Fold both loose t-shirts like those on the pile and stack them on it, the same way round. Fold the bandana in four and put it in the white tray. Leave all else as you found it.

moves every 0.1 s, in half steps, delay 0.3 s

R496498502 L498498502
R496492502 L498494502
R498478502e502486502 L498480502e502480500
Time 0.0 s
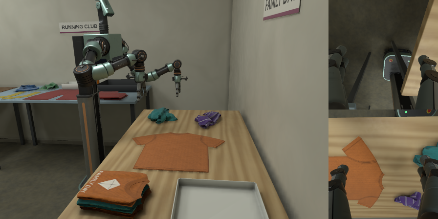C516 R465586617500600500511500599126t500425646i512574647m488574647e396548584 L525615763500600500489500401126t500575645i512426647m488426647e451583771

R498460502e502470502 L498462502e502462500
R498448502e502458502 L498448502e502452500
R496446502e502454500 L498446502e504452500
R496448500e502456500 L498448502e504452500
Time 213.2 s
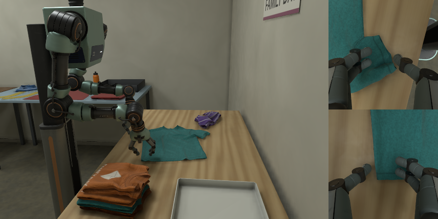C516 R473633528509594534600491501044t500469645i512530646m488530646e389568509 L453632597511592462401511499037t500526645i512473646m488471646e370561618

R500512500 L500512500
R500506500t500501500m500499500 L500506500t500498500i500502500m500502500
R502504498t500505499i500496499m500496499 L502506500t500495499i500503499m500503499
R504504498t500512498i500491499m500491498 L504506500500500498500t500489498i500508499m500507499
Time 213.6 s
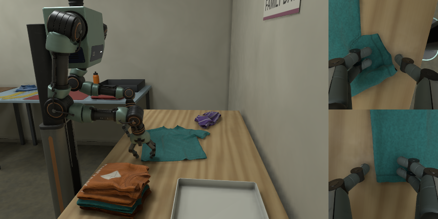C516 R473637528508594534600491501050t500466646i512533647m488533647e390568509 L453636597511592462401511499042t500530645i512471647m488471646e371562618

R508504499500500498500t500519495i500485497m500485497 L508504499500500496500t500482495i500513497m500513497
R508504501500500496500t500520494i500484496m500484496 L508504499501500494500t500481494i500514496m500514496
R508500501500500496500t500520493i500483495m500483495 L506502499t500482494i500515496m500515496
R504498500500500496500t500513496i500488497m500487497 L502500500500500496500t500492498i500508498m500509498
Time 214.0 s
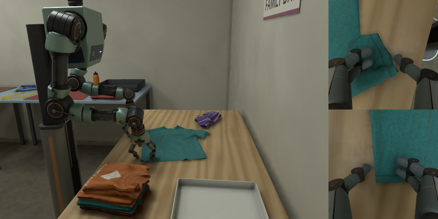C516 R473637528508594534600491501043t500469645i512530646m488530646e390568508 L453637597510592462401511499036t500527644i512474646m488474646e371562618

R504498500500500496500t500507499i500493499m500492499 L502498500501500494500t500497501i500505500m500505500
R504500500500500496500t500502502i500496501m500496501 L502498500501500494500i500502501
R504500498500500496500t500500502i500498501 L504498500501500494500t500501502m500501501
R506498499499500494500t500502501i500497501m500496500 L506498501501500494500t500500501m500502501
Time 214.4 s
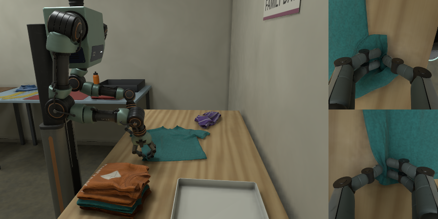C516 R475637528510593534599489501006t500490639i512514642m488514642e391569508 L455638597513592462401513499003t500507639i512488642m488487642e371562618

R506498499499500494500i500497500m500496500 L504498498501500494500i500501501
R506500501501500494500t500505499i500495499m500495499 L504500498499500494500t500497500i500503500m500503500
R504500500501500492500t500508497i500492498m500492498 L504500500499500494500t500493498i500506499m500506499
R504500500501500492500t500511495i500490496m500490496 L504500500t500490496i500508497m500508497
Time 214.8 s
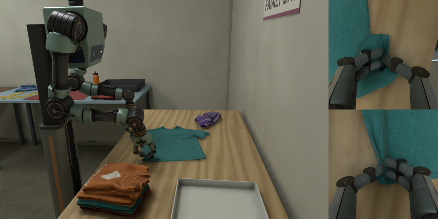C516 R476637528513593534599485501000t500493640i512510643m488510643e390568508 L456637597517591463402518499000t500507641i512491643m488490643e370562618

R506500501t500514493i500487495m500487495 L504500500t500488494i500510496m500510496
R506500499t500515493 L506500501m500510496
Rt500514493 Lt500490496i500508497m500509497
R502500500 Lt500491496
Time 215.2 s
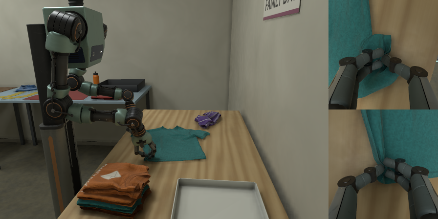C516 R477637528518592535598480501000t500494641i512508644m488508644e389568508 L457637597520590462402522499000t500505641i512493644m488492644e369561618

Rt500514493i500488495m500486494 Lt500489494i500509496m500511496
Rt500515492m500485494 Lt500485492i500512495m500514494
R502500500i500487494 Lt500484491i500513494
R506502501t500516491 L504502498m500515493
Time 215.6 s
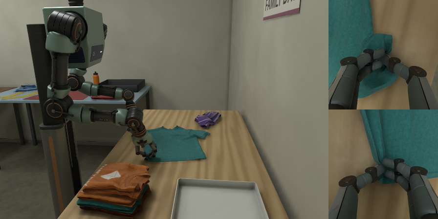C516 R478637528519592535598480501000t500494642i512507644m488508644e389568508 L458637597520590462402522499000t500504642i512495644m488492644e370562618

R508502501i500487494m500485493 L508502499
R508502499 L508502499
Lt500484491
Rt500517491i500487494m500485493 L502502500
hold
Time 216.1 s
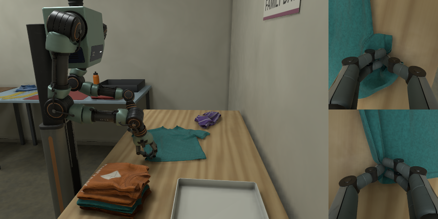C516 R479637528519592535598480501000t500494642i512506644m488508645e390569508 L458637597521590462402522499000t500504642i512497643m488493644e371562618

hold
R500500500 L502494500
R500496500m500484493 L504486500502500500500
R502494500498500502500 L508478499i500511495m500516493
R502490500i500486493 L510474499
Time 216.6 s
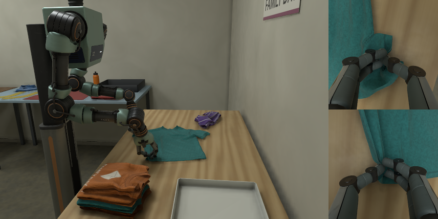C516 R480637528519592535598480501000t500494642i512506644m488508645e391569508 L459637597521590462402522499000t500503642i512498643m488493644e371562618

R502488500t500517490 L514472500500498500500
R502488500500502500500 L518470500502498500500t500483490
R504488500m500484492 L522470500m500517492
R506488501500502502500 L526470499m500518492
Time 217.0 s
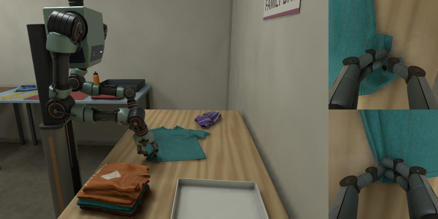C516 R480636528518592534598480501000t500494642i512506644m488508645e391569509 L461634597520591463402522499000t500504642i512498643m488493645e372562617

R506488501 L530470499502498502500i500507496
R508488501 L536472500t500485491
R510488501498500502500 L540474500502498500500m500518491
R510490501498502502500 L544478501502498500500i500508496
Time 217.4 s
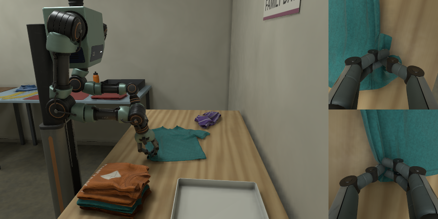C516 R481634528518592534598481500000t500494642i512506644m488508645e392569509 L465628597521591464402522498000t500501641i512503641m488492646e375564616

R510490501 L548480499
R508492501 L550484499502498500500t500486491
R510494501500500502500 L550490499
R510496501498502502500 L550494499502498500500
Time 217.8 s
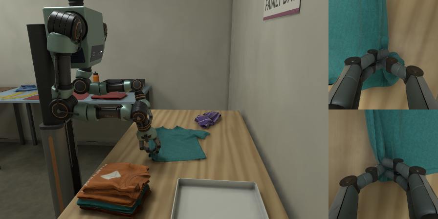C516 R483632528517593532598482499000t500494642i512506644m488508645e394569510 L474623597520592466402521497000t500500641i512502642m488499643e382566614

R510496499 L550500501
R510498501 L548504501502498500500
R510500501500500502500 L548508501502498500500
R508502501 L546510499502498500500
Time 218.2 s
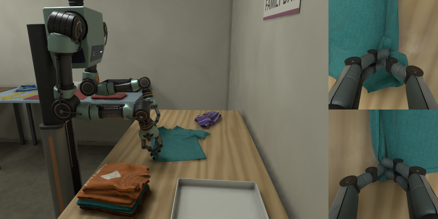C516 R485631528517593532599483499000t500494642i512506644m488508645e396569511 L485620597520592467402520496000t500500641i512502642m488499643e393569614

R506502499500502502500 L540516500502498500500
R506504499 L536518500502498500500
R506504501498502500500 L530520499502498500500
R504504500 L528520499
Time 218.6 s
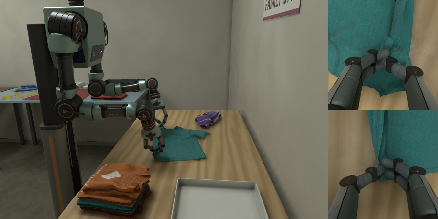C516 R488631529516594531599484498000t500494642i512506644m488508645e399570511 L495622597520593468402520495000t500500641i512502642m488499643e404570614

R504504500498500502500 L522522500502498500500
R504504500 L518522502
R502504500 L514522500
R500504500500502500500 L510520499
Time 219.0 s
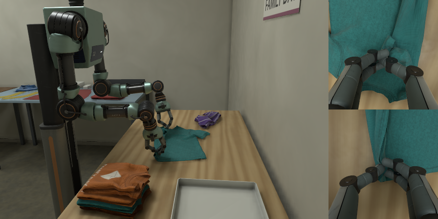C516 R489632529516594530599484497000t500494642i512506644m488508645e401570511 L502627597520593470402519494000t500500641i512502642m488499643e411570614

R500504500 L506516501502498500500
R500502500 L504514500
R500502500 L502508500
hold
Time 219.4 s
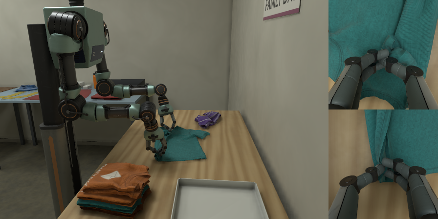C516 R490633528515594530599485497000t500494642i512506644m488508645e402570511 L506632597520593470402519494000t500500641i512502642m488499643e415570614

hold
hold
R498496500 L496496500500500498500m500511494
R498494500500502496500t500513493i500490495m500488494 L496494500t500490494i500505497m500508496
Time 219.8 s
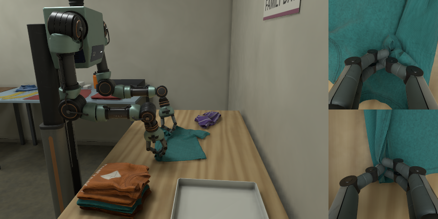C516 R490634529515594529599485496000t500494642i512506644m488508645e402570511 L507634597520594471402519493000t500500641i512502642m488499643e416570614

R498492500t500502499i500499499m500497498 L494494499500500496500t500503501i500495502m500497501
R498492500501502494500t500491503i500508502m500506501 L494494501500498496500t500511504i500488504m500491503
R498494500503502494500t500487503i500512502m500510501 L494494501t500519504i500482504m500483503
R498496500503502494500i500511503m500509502 L496494502500498498500t500516505i500488504m500487503
Rt500489501i500510501m500510501 L496496500500500496500t500518503i500483503m500486501
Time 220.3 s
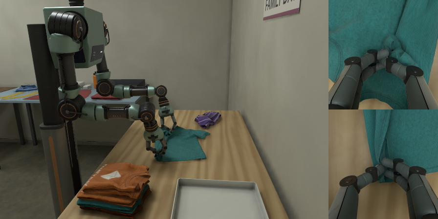C516 R490633528517594529599484496000t500494642i512506644m488508645e401570512 L506633597521593471402520493000t500500641i512501642m488499643e414570614

R500498498500500496500t500495500i500504500m500504500 L494496499t500505501i500494501m500496501
R498498498501502494500t500494500i500506500m500507500 L494498499498500496500t500508500i500490500m500492500
R498498498501502494500i500504500m500504500 L494498501t500503500i500496500m500497500
R496500500501502494500t500493500i500507500m500507500 L494500501500498496500t500508500i500491500m500492500
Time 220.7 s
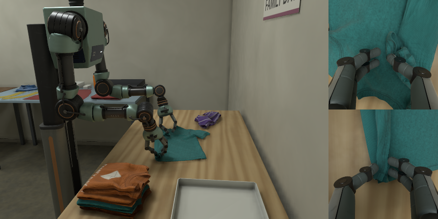C516 R490633528520593530598480494019t500482645i512517647m488517647e399570511 L506632598524593472403522492014t500517646i512487646m488485646e413570614

R498502500501502494500t500496500i500504500m500504500 Lt500503500i500496500m500496500
R498502500503502494500t500493500i500507500m500507500 L494502499500498498500t500508500i500492500m500492500
R500500498 L498500502500500498500t500507500i500494500m500494500
R506500497 L506500501500500498500t500507500
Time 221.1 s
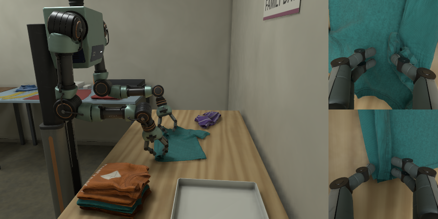C516 R491633528524592531597477493029t500476645i512522647m488522647e397570511 L505632598525592471403524492026t500523646i512479646m488479647e410570614

R516500498500500498500t500499500 L518498502t500505500
R524500501 L526500503
R526498501 L530500503
R526498499 L532498503
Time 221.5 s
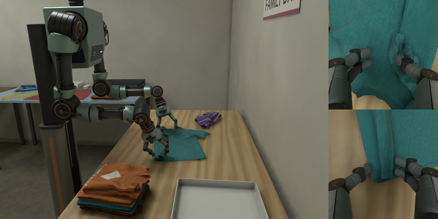C516 R491633528527591531596474492043t500469645i512529647m488529647e397570510 L505633598527592472404526491043t500531646i512471647m488471647e410570614

R528496497 L532496501t500499500
R528498499 L534496502t500498500
R530498499 L534498502
R528498499 L534498504
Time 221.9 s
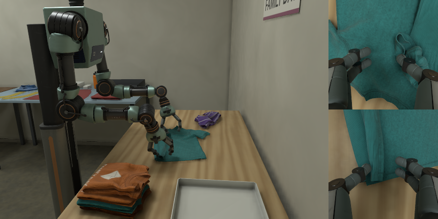C516 R497633528528591531596474492044t500469645i512530647m488530647e402570509 L511633598527592472404526491046t500533646i512470647m488470647e416570615

R528498499 L532498503t500499500
R526498499 L532498503
R526498497 L530498501
R525498497 L528498501
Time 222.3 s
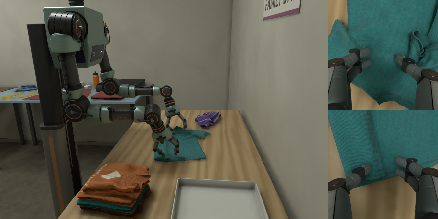C516 R502633528527591532596474492044t500469645i512530647m488530647e408571508 L518633599527592472404526491045t500532646i512470647m488470647e423569616

R520496498t500499500i500501500m500501500 L522496500
R516486500500500504500 L516484502500500502500
R514474501499498508500i500502500 L510472501499502506500
R512466501499496508500t500499500m500501500 L508466501499502508500
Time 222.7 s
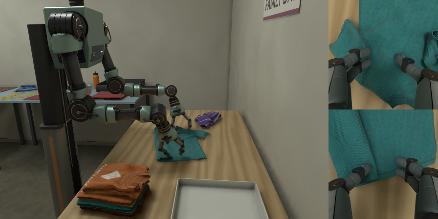C516 R509633527527591532596474492044t500469645i512530647m488530647e414570508 L525633599527592472404526491044t500531646i512470647m488470647e430567617

R512466501501496508500t500498500m500502500 L506466501499504508500
R512466499501498508500i500501500 L506466501501504508500
R514466500499498508500t500498500i500502500m500502500 L506468501501502508500
R512468499499496508500 L506468499499502508500
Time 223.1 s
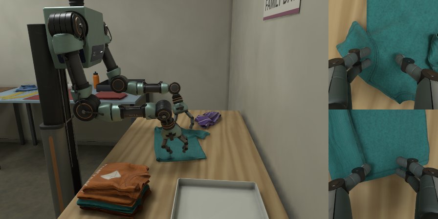C516 R512629527523592531597478493046t500468645i512531647m488531647e419570508 L528629599524593471403523492044t500531646i512470647m488470647e435566617

R510470501501496508500i500501500 L506470501499502508500
R506480501 L504478500499502506500
R502490500500500502500
hold
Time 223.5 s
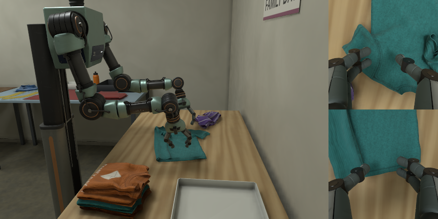C516 R515623527518593532598483495049t500466645i512532647m488532647e425569508 L530623599519594471402518494044t500531646i512470647m488470647e439564617

hold
hold
hold
L465500492496496496500t500497500i500502500m500502500
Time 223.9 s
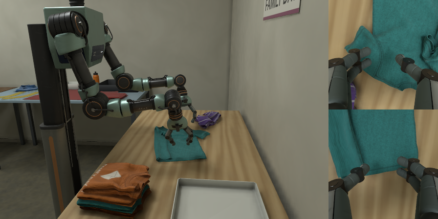C516 R516620527515594532599486496050t500466645i512533647m488533647e428568507 L530620599515594471401514495044t500531646i512470647m488470647e442563617

L431500483491490493500t500492498i500506499m500506499
L416502479487488491500t500498500i500501500m500502500
L420502479487488491500t500491498i500507499m500507499
L424506480487488491500t500499501i500502501m500502501
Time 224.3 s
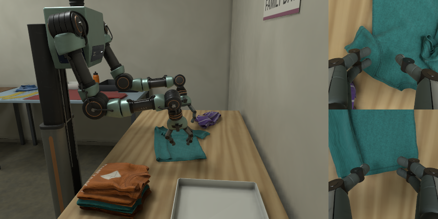C516 R516620527515594532599486496050t500466645i512533647m488533647e428568507 L530620599515594471401515495044t500531646i512470647m488470647e439564617

L432508481487488491500t500496500i500503500m500503500
L437510483487490491500t500490497i500509498m500509498
L441510486487490493500t500496500i500505500m500505500
L443512488487488493500t500497501m500504500
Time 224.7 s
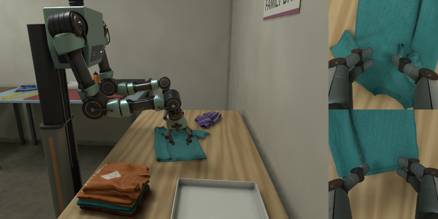C516 R516620527515594532599486496050t500466645i512533647m488533647e428568507 L514620595524590464403520485033t500525645i512474646m488475646e417570615

L449512488487488491500t500500502i500502501m500503501
L455512489487490491500t500498501i500504500
L461512492487490491500t500495499i500504499m500504499
L469514493487488491500t500497500i500502500m500503500
